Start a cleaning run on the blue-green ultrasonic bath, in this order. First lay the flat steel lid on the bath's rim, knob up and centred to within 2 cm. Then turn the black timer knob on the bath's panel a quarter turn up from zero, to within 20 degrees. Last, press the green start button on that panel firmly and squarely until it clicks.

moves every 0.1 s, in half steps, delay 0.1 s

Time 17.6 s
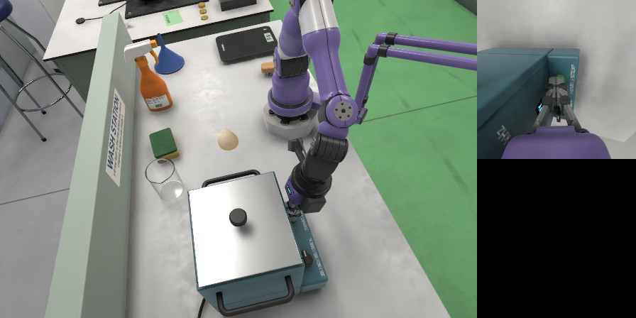C553 R509638322474597495595526519000

hold
R500498500
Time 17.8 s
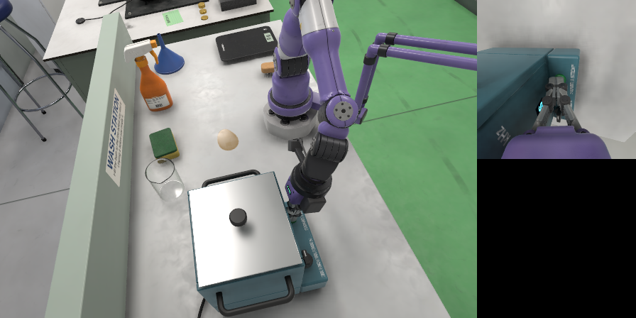C553 R509638322474597495595526519000

R503486501
R511470503498504496500
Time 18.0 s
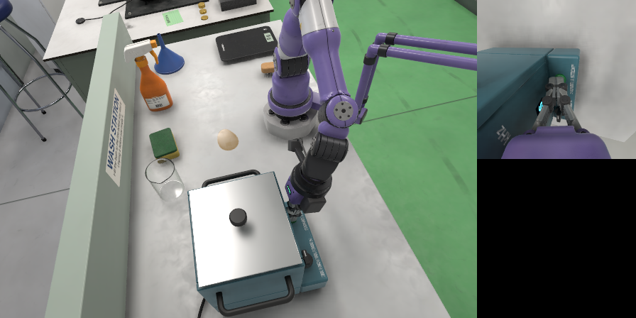C553 R509637322474597495595526519000

R521456505495506494500
R535442511492504493500
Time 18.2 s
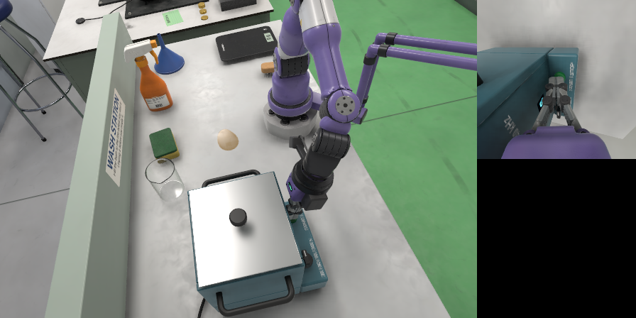C553 R511632322477597493596524516000

R550434517490502489540
R560432525492500489540
